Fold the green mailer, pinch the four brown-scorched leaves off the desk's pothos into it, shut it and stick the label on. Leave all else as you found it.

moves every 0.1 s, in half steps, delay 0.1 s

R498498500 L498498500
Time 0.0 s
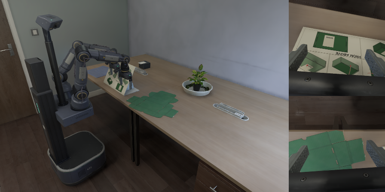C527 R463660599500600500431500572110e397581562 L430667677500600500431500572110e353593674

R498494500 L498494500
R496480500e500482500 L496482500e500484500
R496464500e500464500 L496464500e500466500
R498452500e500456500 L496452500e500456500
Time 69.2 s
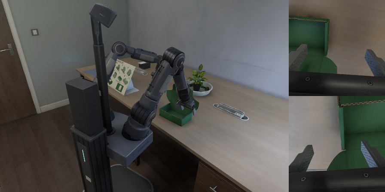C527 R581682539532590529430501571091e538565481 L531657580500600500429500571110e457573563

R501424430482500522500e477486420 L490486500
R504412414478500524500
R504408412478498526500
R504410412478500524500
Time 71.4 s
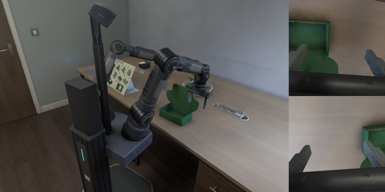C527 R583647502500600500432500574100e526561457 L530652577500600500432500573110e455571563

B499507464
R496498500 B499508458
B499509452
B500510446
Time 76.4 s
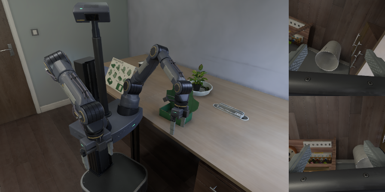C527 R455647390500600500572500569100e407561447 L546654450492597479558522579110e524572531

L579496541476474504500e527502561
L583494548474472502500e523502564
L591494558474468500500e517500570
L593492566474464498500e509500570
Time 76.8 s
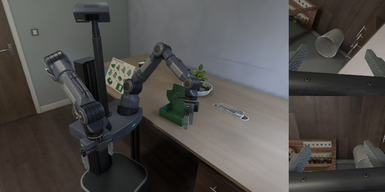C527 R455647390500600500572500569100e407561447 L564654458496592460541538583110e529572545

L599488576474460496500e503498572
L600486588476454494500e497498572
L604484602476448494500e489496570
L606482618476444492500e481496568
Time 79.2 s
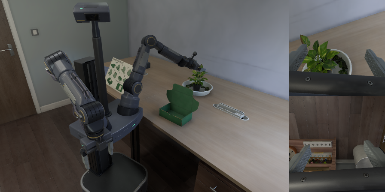C527 R455647391500600500572500569100e407561447 L620626636576532556548531418110e509568590

L463490559480468478500
L467492551484474482500
L471494539486480486500e496502508
L480496526490486490500
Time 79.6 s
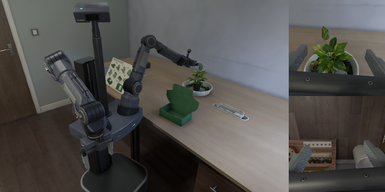C527 R455647391500600500572500569100e407561447 L613624649567530568569509429110e508568591

L486498516494490492500
L494498506
hold
hold
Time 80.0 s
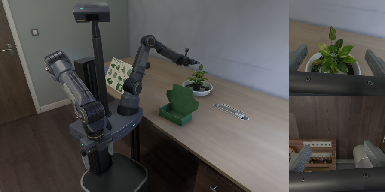C527 R455647391500600500572500569100e407561447 L609624654562529573576499435110e508568592

hold
hold
L498498496
hold
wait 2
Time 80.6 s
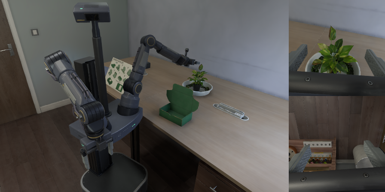C527 R455647391500600500572500569100e407561447 L609624653562529573576500435110e508568591

L496542500500500500496
L496586500
L498602502
L498602502
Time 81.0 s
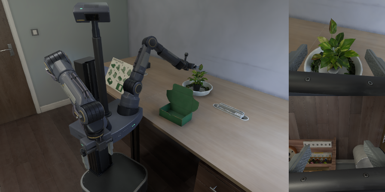C527 R455647391500600500572500569100e407561447 L609636653562529573576500435110e511571595

L496602502
L496600502e537560549
L498600500e535564547
L498594500e535564539
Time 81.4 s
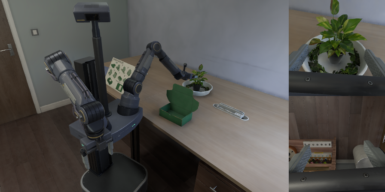C527 R455647391500600500572500569100e407561447 L609658654562529573576500435106e519582605

L498556498502500500500e522540522
L498518498
L498498500500500500500
hold
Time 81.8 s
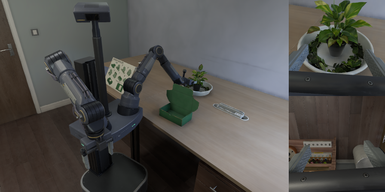C527 R455647391500600500572500569100e407561447 L609669653562529573576500435106e524591610

L500502504
L522524522498496502500
L543548545496494504500
L553560555494494504500
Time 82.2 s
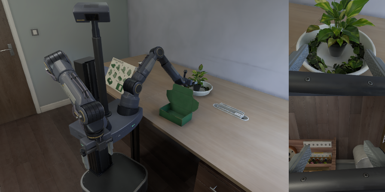C527 R455647391500600500572500569100e407561447 L613672657560530574577500437106e525593611

L553560557494496502500
L553554559496496502500
L553550565
L553542567
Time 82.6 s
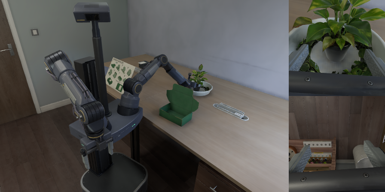C527 R455647391500600500572500569100e407561447 L625685670557534575580500440106e534610615

L549534567502500496500
L539522553506500494500
L523514536508500494500
L512502518
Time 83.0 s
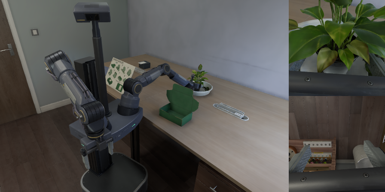C527 R455647391500600500572500569100e407561447 L634692682557531576580500440106e540628615

hold
hold
L496496500500500498497
hold
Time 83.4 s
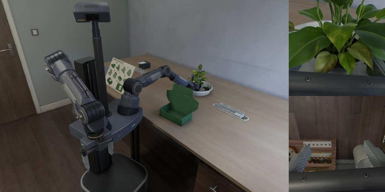C527 R455647391500600500572500569100e407561447 L635693684558529576580500440106e541632614

L498498500
L498498498500500500497
hold
L498496500500500500497
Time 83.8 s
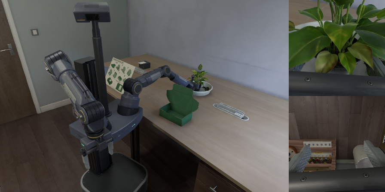C527 R455647391500600500572500569100e407561447 L635693684558529576580499440100e541632614

hold
L498498500500500500497
hold
L498498500500500500497
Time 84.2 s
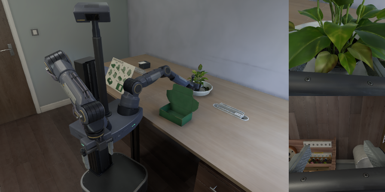C527 R455647391500600500572500569100e407561447 L635693684558529576580500440094e541632614

hold
L498496500500500500497
hold
L496496500500500500497
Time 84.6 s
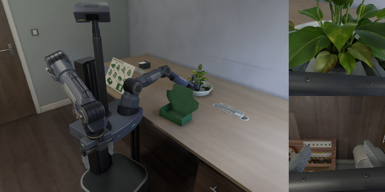C527 R455647391500600500572500569100e407561447 L636693684558529576580500440088e541632614

hold
L496496500500500498497
hold
L498498500
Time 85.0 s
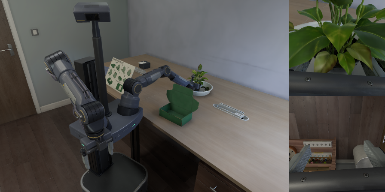C527 R455647391500600500572500569100e407561447 L635693684558529576580499440085e541632614

hold
hold
L498494498
L498482500500500500500
L498468500
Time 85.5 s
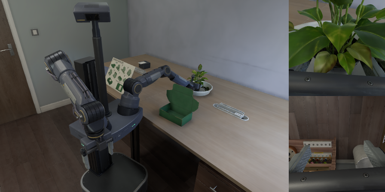C527 R455647391500600500572500569100e407561447 L635693684558529576580499440085e541632614

L498472500
hold
hold
R514506490488518500500 L498464500
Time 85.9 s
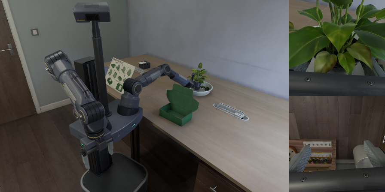C527 R455647391500600500572500569100e407561447 L635689684558529576580500440085e540629615

R530514483478538498500 L498426498
R538518479474544494500 L496394484
R538516479476542488500 L497386464500504500500
R542516479478542482500 L497380442500506500500
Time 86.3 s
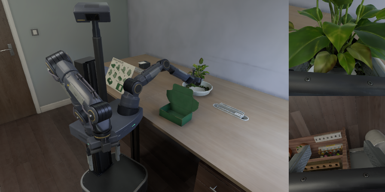C527 R462650387501599484588507548100e409561446 L635673681558529576580499439085e538619614

R544518479480542478500 L495388424500508500500
R546518479483540472500 L496396414500508500500
R548516481487538466500 L496398408500510500500
R544516483493536464500 L494410402500510500500
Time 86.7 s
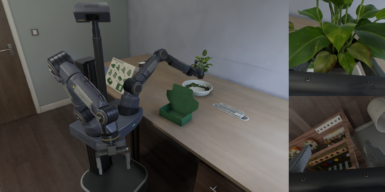C527 R471653383510595470598497522100e412561444 L635652667562529573576500435085e532597608

R544516485499532460500 L494416392500512498500
R544518487503530458500 L494430384500514500500
R542520489507528456500 L494440378500514500500
R538520493511524456500 L494454376500514500500
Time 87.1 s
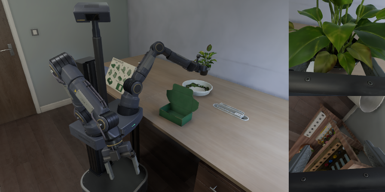C527 R483658380531588464594465494100e414562442 L634633641569530566569500428085e525581599

R536520497515522456500 L494460370500516500500
R534520497519522456500 L490464368500518500500
R532522499521520456500 L486468368500518500500
R526522500523516460500 L482478376500518498500
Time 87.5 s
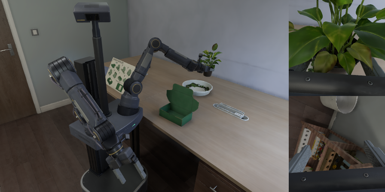C527 R491663379552579467575439473100e415565436 L633625613576530557560500420085e519573591

R524520502525516462500 L478486378500518498500
R522520504527516460500 L470492375500518500500e488488488
R520522506527514460500 L464498375500518500500
R518522508531514459500 L460504371500520500500
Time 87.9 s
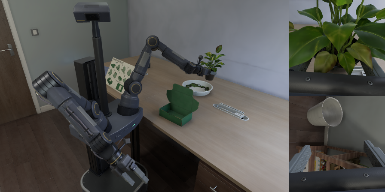C527 R497668379570567474551428452100e404575422 L628623585584530546549500413085e516569587

R516518508533512461500 L460504373500520500500
R514518510533510461500 L456512373500522500500
R512520510533510461500 L452520375500522500500
R510520512535508463500 L448532381500520500500
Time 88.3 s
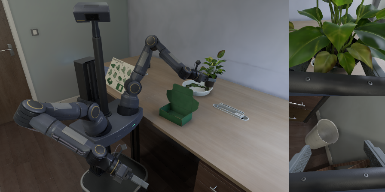C527 R501673381585550481525432431100e387600408 L619625557590529533534500406085e516568584

R510518512537506463500 L446542387500520500500e544522491
R510518514537504463500 L444556393500522500500e558532487
R510518514537502463500 L444564399500522500500e568540479
R508518514537500465500e482620512 L452576407500518500500
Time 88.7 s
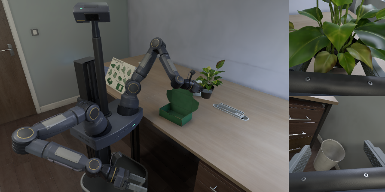C527 R503677383595529488505449414100e375632405 L607636532594529518519500402085e525572581

R508518512539498467500 L462592415500516500500
R508514514541492473500 L471606427500516500500
R504512514540482479500 L477610440500514500500
R504512516540476481500 L481618446500512502500
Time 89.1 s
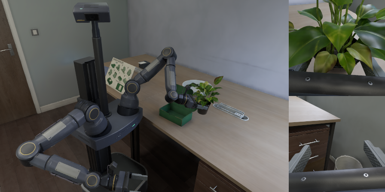C527 R505680386600509498500477403100e373653407 L599657515595529507507500400085e544586572

R504510514538476481500 L485614450500510502500
R502506510526484486500 L489576468500506500500
L494528488
hold
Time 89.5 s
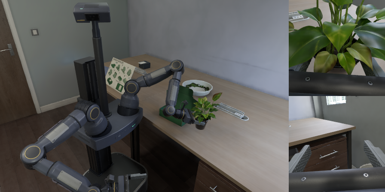C527 R505683388599497513513500401100e378654404 L596677505595530501501501400085e557605560

R498498502500500500500
hold
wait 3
L500498504
hold
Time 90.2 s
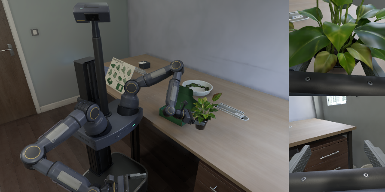C527 R505683388599497513513500401100e378654403 L597677505595530501501501400085e557606560

hold
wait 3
L500498500 B500499501
L500498500498502500500 B500499502
L498498498 B500499503
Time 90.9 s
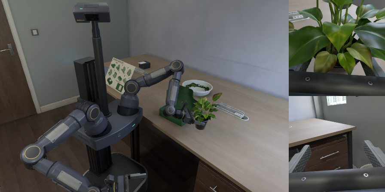C527 R505683388599497513513500401100e378654403 L597677506595530501501501400085e557606560

L500498496 B500499503
L500498494500502500500 B500498504
L500498494 B500497505
L500498494500502498500 B500497505
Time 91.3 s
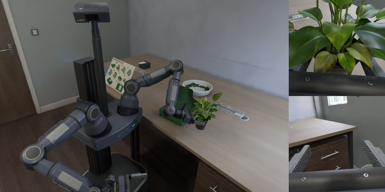C527 R506683388599497514514500401100e379654402 L597677505595530501501500400085e557606560

L500498494500502498500 B500497506
L500498494500504500500 B500497507
L500498492 B500497507
L500496490500502500500 B501496508
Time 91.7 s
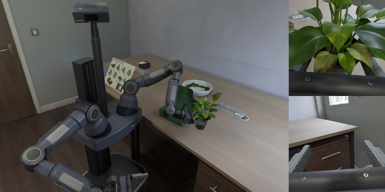C527 R508683388599497516516500401100e381654400 L597677506595530501501500400085e555606561

L500498488500504500500 B501496509
L502498488 B500496509
L502498488500504500500 B500495509
L500498486500506498500 B500495511
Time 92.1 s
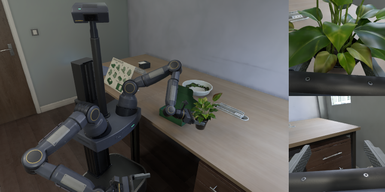C527 R511683389598497518518500402100e383654397 L597677505595530501501500400085e554606561

L502498484 B500495512
R500498502 L502498486498504500500 B500494512
L500496484498506500500 B501494512
L500496482500506500500 B501494513
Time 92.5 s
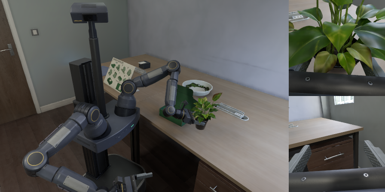C527 R514683389598497521521500402100e386654393 L597677506595530501501500400085e551607562

L504500482500506500500 B500494513
L502498482500506500500 B500493514
L500498480500506500500 B500493515
L502498478500506500500 B501492516
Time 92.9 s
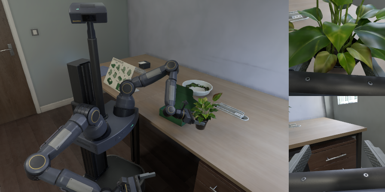C527 R518683390597497525525500403100e390654389 L597677505595530500500500400085e548607563

L502498480500506498500 B501492516
L502498478500506498500 B500492516
L502498478500508500500 B500492517
L502496476500508500500 B500492518
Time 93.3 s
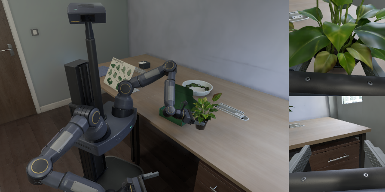C527 R522683391595497530530500405100e395654384 L597677505595530501501500400085e545608563

L504496476500508500500 B501491518
L502498474498508500500 B501491518
L502498474498506500500 B501491519
L502498474500508500500 B500491520
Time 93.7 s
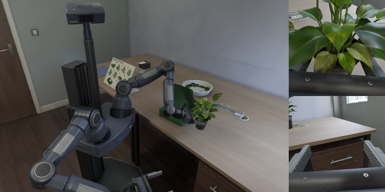C527 R527683393594497535535500406100e401654379 L597676505595530500500500400085e541608565

L502498474500508498500 B500491520
L502498474500508498500 B501491520
L505498472500508500500 B501490520
L505498472500508500500 B500490520
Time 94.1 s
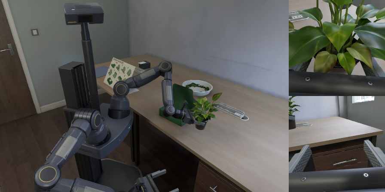C527 R533683395591497541541500409100e407654373 L597677505595530501501500400085e538609565

L503496470500508500500 B500489522
L503498470500510500500 B501489523
L503500468500510500500 B501489522
L505498470500510500500 B501490522
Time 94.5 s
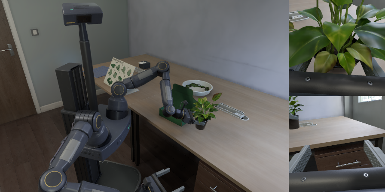C527 R539683398588497547547500412100e415654368 L596676505595530501501500400085e533610565

L503496468500510498500 B501490523
L503496470498508498500 B501489523
L503498468498510500500 B500488523
L505498466500510500500 B500488524
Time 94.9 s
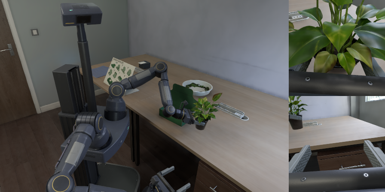C527 R545683401585497553553500415100e423654363 L597677505595530501501500400085e529611565

L505498466500510500500 B501489525
L503498466500510500500 B501489524
L505496468500510500500 B501488525
L503496466500510498500 B501488524
